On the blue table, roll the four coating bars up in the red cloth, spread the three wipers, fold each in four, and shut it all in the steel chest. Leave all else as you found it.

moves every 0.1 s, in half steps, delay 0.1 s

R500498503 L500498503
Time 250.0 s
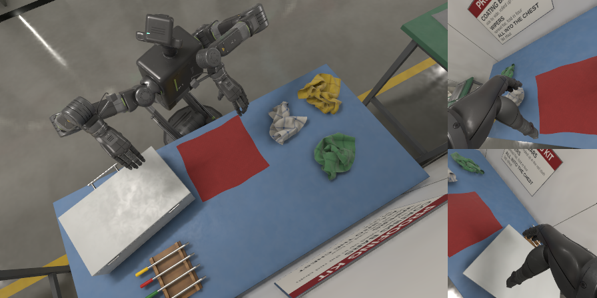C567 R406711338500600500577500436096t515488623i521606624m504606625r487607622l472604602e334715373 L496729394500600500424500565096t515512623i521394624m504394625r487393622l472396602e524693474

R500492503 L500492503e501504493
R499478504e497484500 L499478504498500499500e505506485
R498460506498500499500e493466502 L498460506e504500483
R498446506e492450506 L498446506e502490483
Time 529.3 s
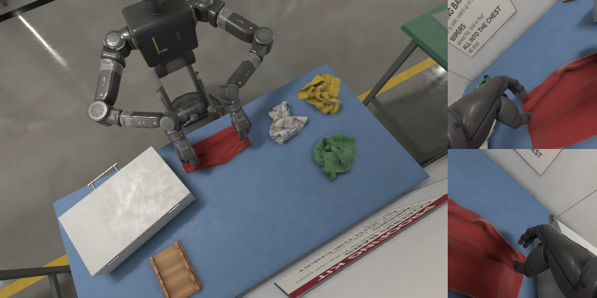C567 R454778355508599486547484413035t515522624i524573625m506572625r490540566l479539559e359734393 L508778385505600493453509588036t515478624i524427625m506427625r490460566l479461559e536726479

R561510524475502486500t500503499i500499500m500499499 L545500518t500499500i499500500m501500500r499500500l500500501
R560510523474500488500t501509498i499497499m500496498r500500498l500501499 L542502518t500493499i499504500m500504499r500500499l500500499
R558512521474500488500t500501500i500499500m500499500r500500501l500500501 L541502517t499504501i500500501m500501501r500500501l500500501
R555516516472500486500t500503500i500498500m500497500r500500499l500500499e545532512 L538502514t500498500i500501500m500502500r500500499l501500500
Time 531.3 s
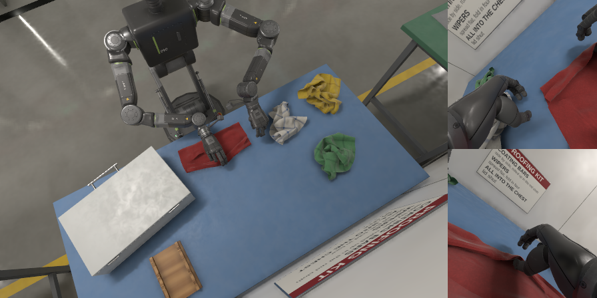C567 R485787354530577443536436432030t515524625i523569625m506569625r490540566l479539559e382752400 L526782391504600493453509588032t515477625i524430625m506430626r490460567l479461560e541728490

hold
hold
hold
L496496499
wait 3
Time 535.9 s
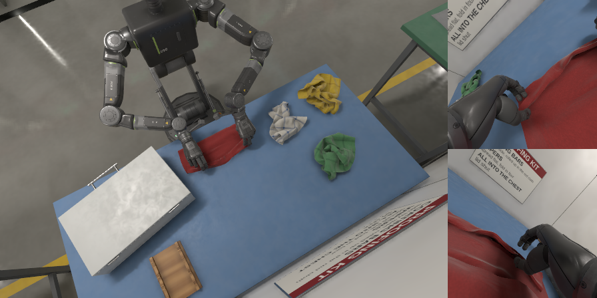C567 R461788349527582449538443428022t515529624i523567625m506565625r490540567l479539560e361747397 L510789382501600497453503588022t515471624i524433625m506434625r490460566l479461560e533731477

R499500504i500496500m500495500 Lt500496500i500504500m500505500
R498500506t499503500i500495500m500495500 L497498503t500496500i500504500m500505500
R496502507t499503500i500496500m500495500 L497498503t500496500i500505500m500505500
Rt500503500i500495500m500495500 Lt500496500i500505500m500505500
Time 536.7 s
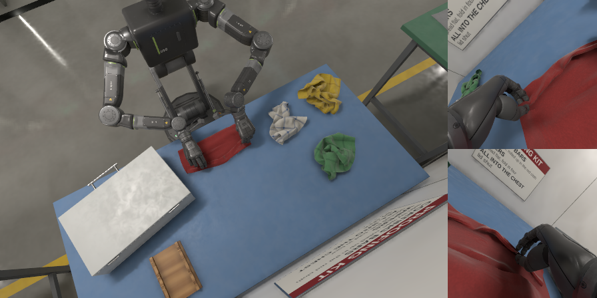C567 R461789351525584452539446426003t515536624i524556625m506553625r490540567l478539560e360747397 L510789383501600497453503588000t515461625i524444626m506447626r490460566l479461560e533732477

Rt500504501i500495500m500495500 Lt500494500i500506500m500506500
Rt500504500i500494499 L499496502i500506499
R497492503t500506500i500495499 L499490504t500493499m500503498
R496486507t500508500i500496499 L498484506t501484494i498507497m499509495r500500499l500500499
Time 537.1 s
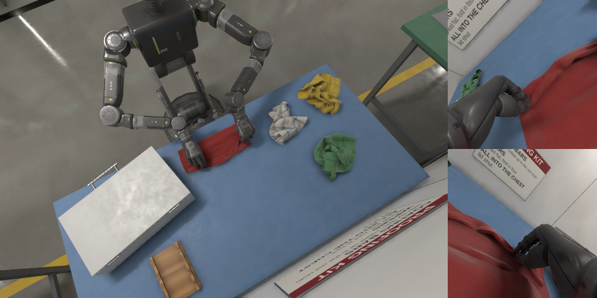C567 R460789351525584452539446426000t515538625i524550626m507550627r490540567l478539560e360747397 L509789383501600497452503588000t515461626i525449626m507449627r490460566l479461560e533731477

R496480507t501512496i498496498m499493496r500500499l500500499 L498480506t502473489i496512495m498515492r500500497l500500497
R496480507t502523491i496490496m498487493r500500497l501500497e495486496 L498480506t503465484i494516493m497518490e503484500
R496480507t503535485i494484493m497483490 L498478506t503465485r500500497l501500497
R496482507t503535485i495484493r500500497l501501497 L496480505r500500497
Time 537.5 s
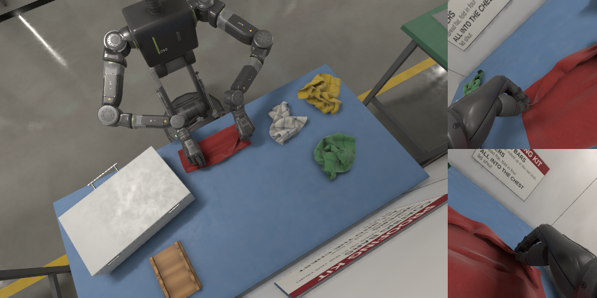C567 R460786352525584452539446426000t515539626i524549625m508550627r490540565l479539558e359745397 L509785384502600497452503588000t515459626i526452625m506450627r490460563l479461557e534729478

Rr500500497l501500497 L496488505i493513494r500500497l500500498
R500494503r500500497l501500498 Lr500500497l500500498
Rr500500497l500500498 Lt503465484r500500497l500500498
Rr500500497l500500498 Ll500499498
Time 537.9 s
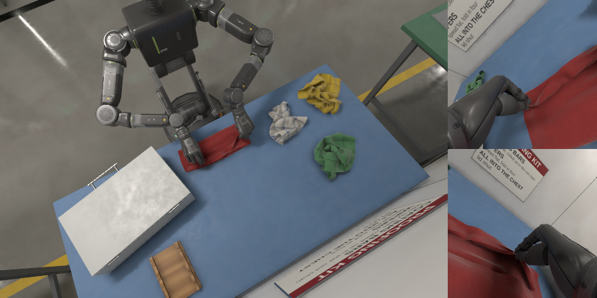C567 R459784353525584452539446426000t515540626i523549625m508550627r490540561l479539555e359745397 L509783385502600497453503588000t515459626i527453625m507450627r491460560l479461554e534728478

Rl500500498 Lr500499498l500499498
R499496502r500501497l500501498
R496484507 L496482507497500497500l500499499
R493470515503500500500l500501499 L494464513493500496500r499499499
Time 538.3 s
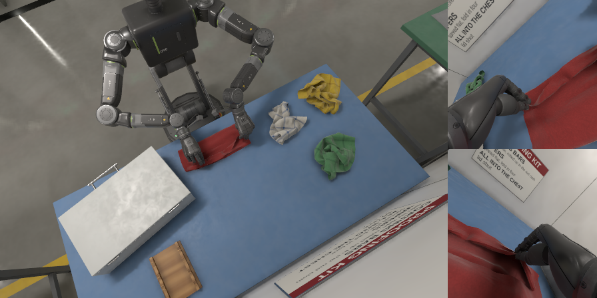C567 R459784353525584452539446426000t515540626i523549625m508550627r490540558l479540552e358744396 L509783385502600497453504588000t515459626i526453625m507450627r491459557l479460552e534728478

R490460521504500501500r499501499l500501499 L490450518491500495500l500499499
R487458521505500504500 L491450519491500495500r499499499
R487460521505500504500r500502499l500501499 L489452519493500496500r500498499
R487462521e490476494 L491454519493500496500
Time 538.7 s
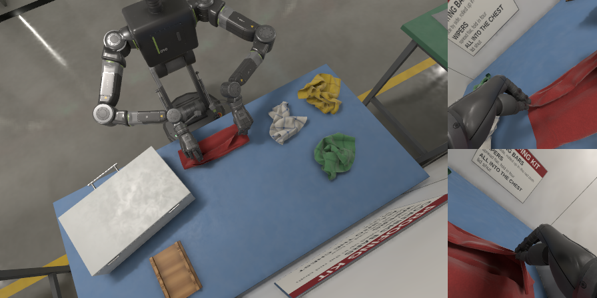C567 R457777357524586454540448424000t515540626i523549625m508550627r490541557l478541551e356741396 L507774388505599491453511588000t515459626i526453625m507450627r490458556l478459551e537725481

R488466524504500501500 L489458522491500495500
R486472525 L486462525490500494500
R486474528503500503500 L485466527490500494500e509484513
R484476528503500503500 L485468527491500495500
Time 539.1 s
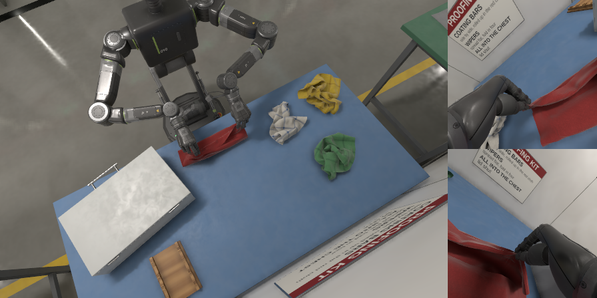C567 R455770361523587456541450423000t515540626i523549625m508550627r490543556l478542551e354737395 L505766392509598484453518586000t515459626i526453625m507450627r490457556l478458551e539722484

R482480530 L485474529491500495500
R482484530503500503500 L484480531491500495500
R484492534 L481488534491500495500
R483498532 L479496537491500495500
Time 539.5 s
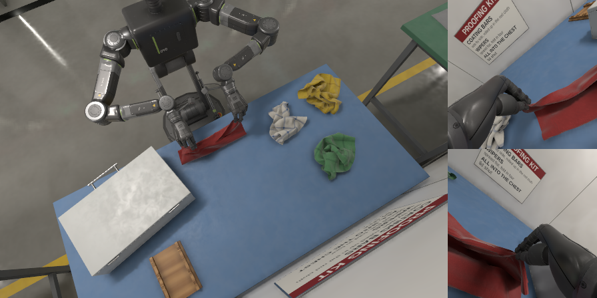C567 R451767367522588458542453422000t515540626i523549625m508550627r490543556l478542551e351736395 L502761397512597478454526585000t515459626i526453625m507450627r490457556l478458551e540721487

R481506534e487502502 L480504541490500494500
R481510534e487502502 L479510543490500494500
R481512534 L476516543490500496500
R483516532 L478518541490500496500
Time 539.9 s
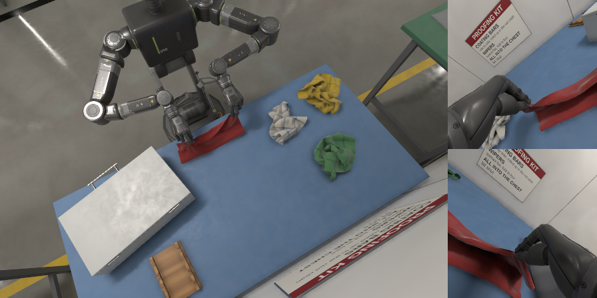C567 R448769374522588458542453422000t515540626i523549625m508550627r490543556l478542551e349737396 L498762405516594471455534583000t515459626i526453625m507450627r490457556l478458551e542724490

R484520531 L479524540491500495500e501518508
R485522529498500499500 L480528536491500495500e499518504
R485524527497500497500 L481532534491500495500
R486528525 L483536532491500495500
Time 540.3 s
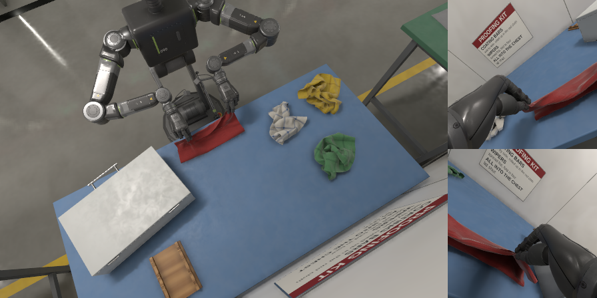C567 R444773380522588458541452423000t515540626i523549625m508550627r490543556l478542551e346740398 L494768412519591464456541580000t515459626i526453625m507450627r490457556l478458551e542729491

R489526522497500497500 L482536530491500495500
R489528522 L482538530492500493500
R490528518496500499500 L485536527494500495500
R493524515496500499500 L489536522493500496500
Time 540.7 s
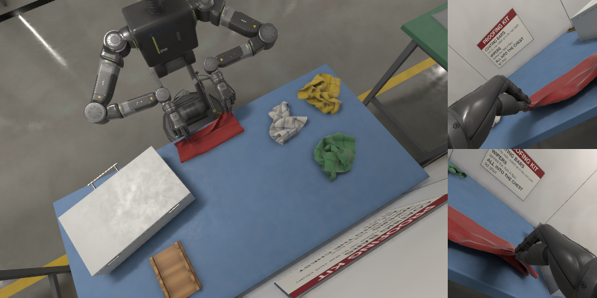C567 R442779384524587456541450423000t515540626i523549625m508550627r490543556l478542551e345745400 L490775418522588459458547578000t515459626i526453625m507450627r490457556l478458551e540736492

R494524513496500499500 L491536519493500496500e495526503
R494524513497500497500e498512506 L491536516493500496500e493524502
R495522512495500496500e498510506 L493536515493500496500e492524501
R495522509 L493536515493500496500
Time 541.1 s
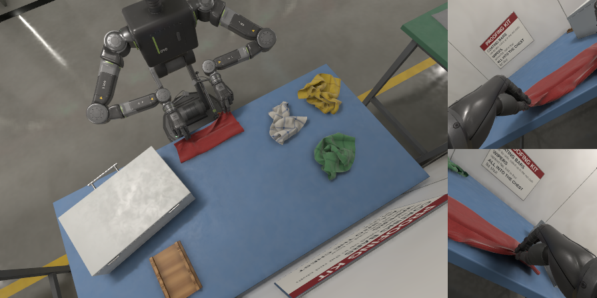C567 R441784386525585453540447425000t515540626i523549625m508550627r490543556l478542551e344747401 L489783421525586454459552575000t515459626i526453625m507450627r490457556l478458551e539742492

R496516507497500500500 L494524510
hold
R500500503498500499500
hold
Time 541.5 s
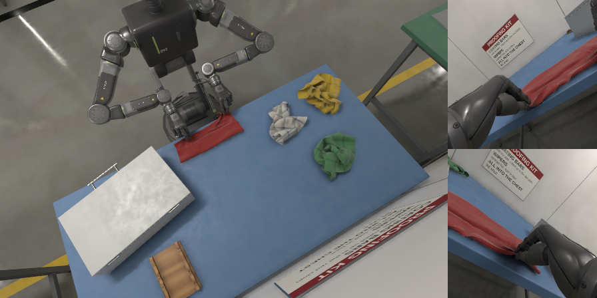C567 R440787387525584452539445426000t515540626i523549625m508550627r490543556l478542551e344749402 L488787423526584452460554574000t515459626i526453625m507450627r490457556l478458551e538744493

hold
hold
hold
L502500501
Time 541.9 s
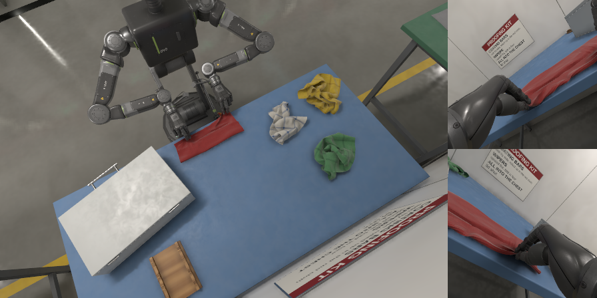C567 R440787387526584452539445426000t515540626i523549625m508550627r490543556l478542551e344749402 L488787423526584452460554574000t515459626i526453625m507450627r490457556l478458551e538744493

hold
hold
hold
Rt503532485i496486493m497484490 Lt503467486i493511495m498515491
R499500502t502520492i499496498m498493494r500499502l500500502 L500502503t502481492i496504497m499507494r500501502l501501503
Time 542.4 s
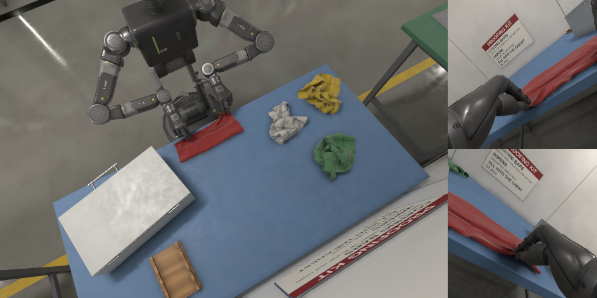C567 R440787387526584452539445426000t515540626i523549625m508550627r490543556l478542551e344749402 L488787423526584452460554574000t515459626i526453625m507450627r490457556l478458551e538744493

Rt501502497i501506500m499505497r500498506l501497505 L499504504t501500497i499493500m500495497r500502507
R497500503t501503499i501503501m500501499r500498509l500498506 L499504504t501499499i502501499m500501498r500502506l501502507
R495498509t500495499i500507499m500505499l500499504 L496500507t501505499i500496500m499497499l500501504
R494498513t500488500i500511499m500511500r500500504l500500502 L494498510t500511500i500491500m499491500r500500502
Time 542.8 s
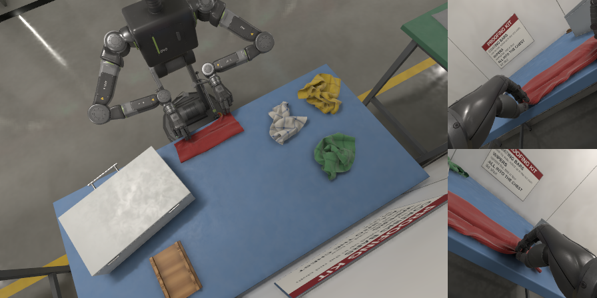C567 R440787388526584452539445426000t515541625i524554626m506553625r490540563l478539556e344749402 L488788423526584452460554574000t515459624i524447625m507447625r490459562l479461556e538745493

R493496515t500483499i500515500m500517499l500500502 L491498513t500518499i500482500m499483500r500500502l500500502
R493496515t500487500i500512500m500512500 L493498515t500514500i500486500m500486500r500500502
R491496516t500494500 L493498515r500500502
R493494515i500501500m500500501l501500501 L494496513t500501500i500499500m501499500l500500501
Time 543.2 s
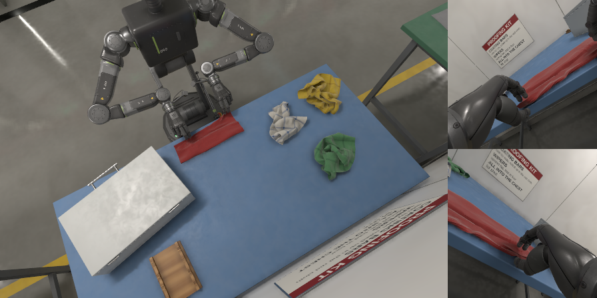C567 R439787391526584452539445426029t515525624i524568625m506569625r490540566l478540558e343750403 L487788426526584452460554574029t515475624i524431625m506431625r490459564l479461559e537746494

R494484513503500503500t500495500i500505500m500505501 L494486510503500500500t500505500i500496500m501496500r500501501
R494472513505500504500t500490500i500510500m500510500 L496474507504500501500t500510500i500490500m500490500
R494466510506500502500 L499464504506500502500e507476492
R496468510507498504500t500499500i500501500m500501500 L499466502507502504500t500501500i500499500m500499500
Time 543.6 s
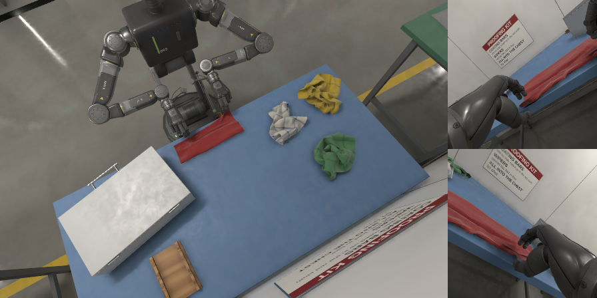C567 R437783393525585453540447425043t515518624i524576625m506576625r490540566l479540559e343749402 L486785428525585454460553575043t515482624i524424625m506424625r490460566l478461559e538744493

R505478507509490505500t500497500i500503500m500502500e495472490 L492474485509510505500t500503500i500497500m500497500
R513488503510482506500t500492500i500508500m500508500e489468491 L483486467510518506500t500508500i500492500m500492500
R517494502512476505500t500488500i500512500m500512500e482468493 L481490457510524506500t500512500i500488500m500488500
R517494502512476505500 L481492455510524506500
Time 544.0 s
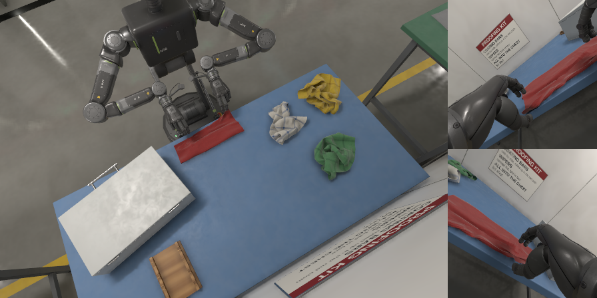C567 R439780395525589461548454426056t515511624i524583625m507583625r490540566l479540559e341743400 L483781424518589458465546581057t515489624i524417625m506417625r490460566l478461559e539738492

R517494502512476505500t500495500 L480492456509524508500
R517494502512478505500 L480492459509524508500
R511496502509486502500 L490494475506516505500
R504496501503494500500 L497496492
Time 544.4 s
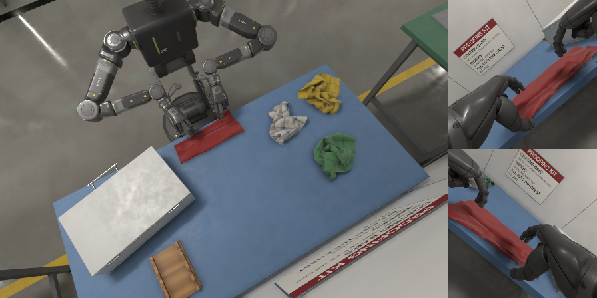C567 R442779395527592473561462431070t515504624i524589625m506589625r490540566l479540559e339738400 L479780415507592462477538589069t515495624i524411625m506411625r490460566l478461559e540734491

hold
hold
hold
hold
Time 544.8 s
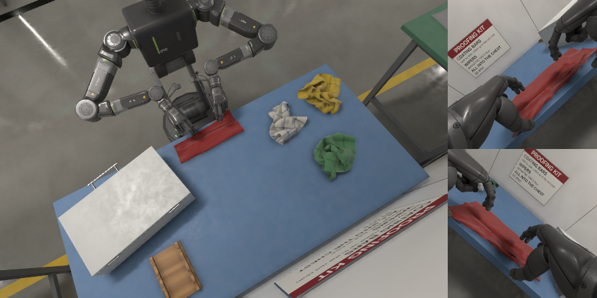C567 R443779395528592474562462431070t515504624i524589625m506589625r490540566l479540559e338738400 L479780414506592462478538590069t515495624i524411625m506411625r490460566l478461559e540734491

hold
Lt516492502i500490499m500496501r500500502
R500498503 Lt544467494i501472492m500481501r499500516l501501506
Lt555443477i502459482m499457493r496474548l496492530
Lt535427460i502461477m498449482r493423546l486458544
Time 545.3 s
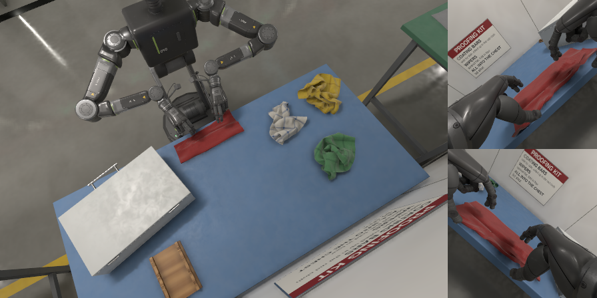C567 R443779395528592474562462431070t515504624i524589625m506589625r490540566l479540559e338738400 L479780414506592462478538590065t560465619i525383617m506388626r489459589l481461571e540734491

Lt497431456i501477483m498464481r493403515l478425522
Lt484457471m499484488r496428486l485428494
Lt484482489i500496495m500491491r500471483l496463485
Lt491494498i501496496r500490491l502490493
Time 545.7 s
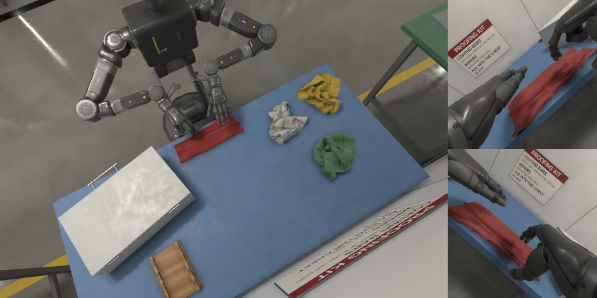C567 R443779395528592474562462431070t515504624i524589625m506589625r490540566l479540559e338738400 L479780414506592462478538590029t560399575i526359600m505351606r483362604l459383591e540734491

Ri500501500 Lm500496496r500494493l501495494
Rt516509501i501510499m500504501r500499501
Rt543531495i502527493m500518500r500498515l500498505 Li500499498
Rt554555479i502538484m499538495r496523547l497506529
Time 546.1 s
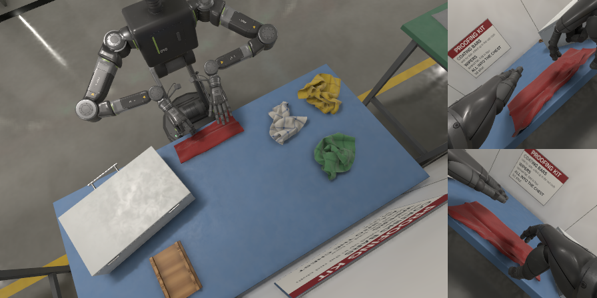C567 R443779395528592474562462431069t535515625i525602624m507596626r491539570l479539560e338738400 L479780414506592462478538590030t556396575i527356597m505347602r482356597l460378585e540734491

Rt537571461i502538477m498554480r493575547l487541544
Rt496572454i501523483m498542478r492604510l478576523 Li500499498l500500501
Rt482547469r496578483l484574495
Rt484521486i500507493m499507492l495539485
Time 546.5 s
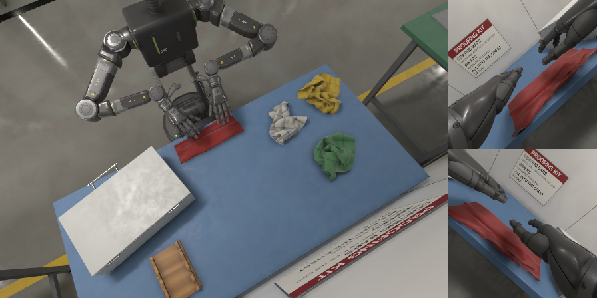C567 R443779395528592474562462431030t563599577i527638602m505650605r482637605l459609597e338738400 L479780414506592462478538590029t556396575i527359600m505347602r482356597l460377585e540734491

Rt492505498r500508492l502509493
R500502500t497501500l501505495 L500502500l500500499
R506522490 L506520490e497504497
R511542478 L513542479e494514498
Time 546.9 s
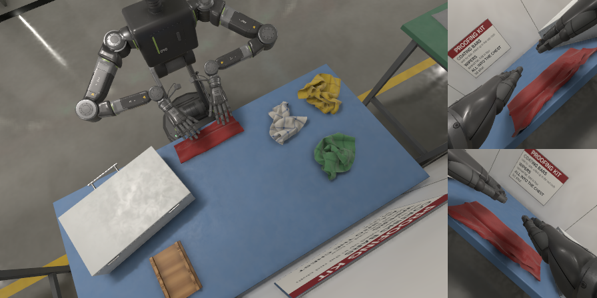C567 R443781394528592474562462431029t555604574i527643597m504653602r482645597l460622586e338739400 L479781414506592462478538590028t556396575i527359600m505347602r482356597l460378585e540734491

R514554472497498500500 L515554473498500499500e493522499
R515556473 L514556472l500500501e491528498
R515556473 L515556473497500500500e489528498
R514552475 L515554476e490526496
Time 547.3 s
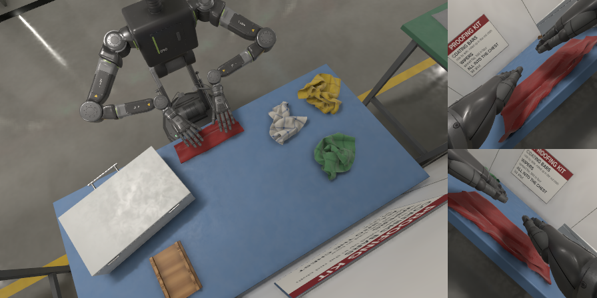C567 R446793388528592473563461432029t555604574i527643597m504653602r482645597l460623585e341744401 L482793408507592462478539590028t556396575i527359600m505347602r483356597l460377585e539739490

R510538482498500499500 L510540482
R504528493 L504530493l500500499
R501520498 L503520497498500499500
R501518498 L501518498
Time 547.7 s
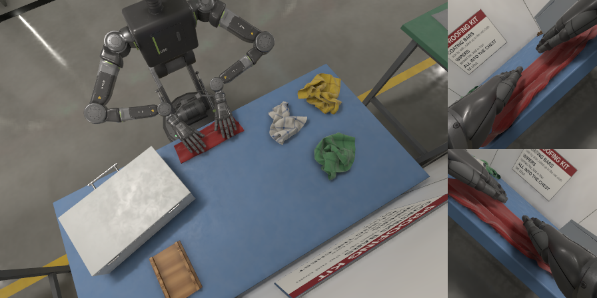C567 R447800386528592473562461432029t555604574i527643597m504653602r482645597l460623585e342747402 L484800405507592461478539589028t556396575i527359600m505347602r483356597l460378585e537743490

R501520498 L501520498
R504518495 L503518497
R506510490 L506512490l500500501
R511502481e512494495 L511504481
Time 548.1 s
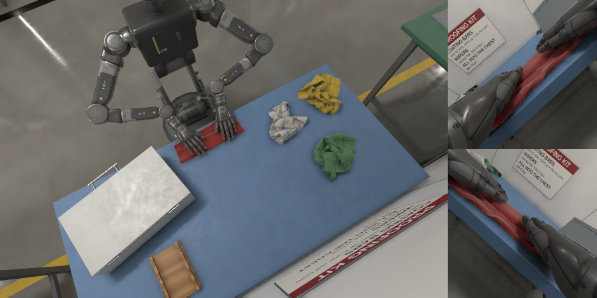C567 R448804384528592473562461432029t555604574i527643597m504653602r482645597l460623585e343749402 L484804403507592461478540589029t556396575i527358599m505347602r483356597l460377585e536745490

R514498475e515490492 L514500475
R515500473 L515500473i500497496
R514500475 L514500475i500497496
R514498475 L514496475i500498497e498490487
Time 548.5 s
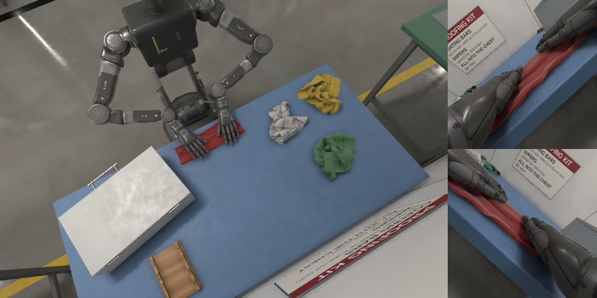C567 R451804379528592473562461432029t555604574i527643597m504653602r482645597l460623585e346748401 L487805398507592461478539589029t556396575i526358599m505347602r483356597l460378586e535744488

R514498475 L515496476l500500499
R514498475 L515498476
R514496475 L514500475
R514496475 L514498475
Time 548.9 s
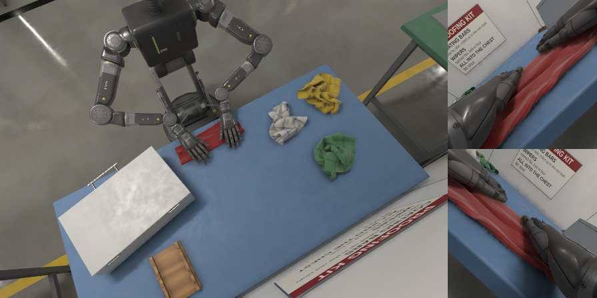C567 R454804373528592473563461432029t555604574i527643597m504653602r482645597l460623585e349747400 L490805392507592461478539589028t556396575i526359600m505347602r483356597l460378585e535743486

R514498475 L514498475
R514500475 L514498475l500500501
R514500475e518492492 L514498475e496492486
R512498476 L515498476
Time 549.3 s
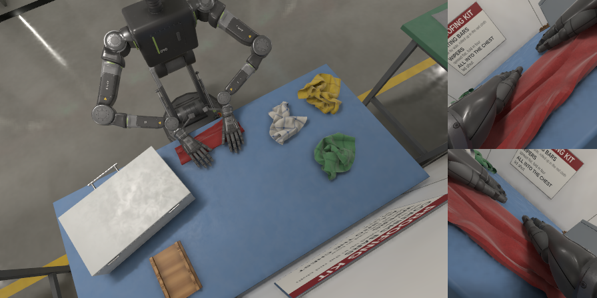C567 R457805368528592473562461432029t555604574i527643597m504653602r482645597l460623585e352747399 L493805387507592461478539589028t556396575i526359600m505347602r483356597l460377585e534742483

R514498475 L514498475
R515498476 L514498475
R514498475 L514498475l500500499
R514496475 L515498476
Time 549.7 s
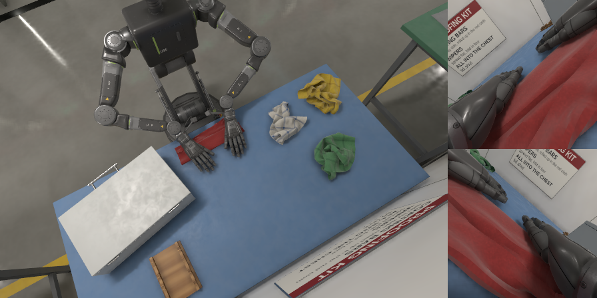C567 R460805362528592473563461432029t555604574i527643597m504653602r482645597l460623585e356746397 L496805381507592461478539589028t556396575i526359600m505347602r483356597l460378586e532741481

R514498475 L514498475
R515498476 L514498475
R512498476 L514498475e490492484
R514498475 L514498475
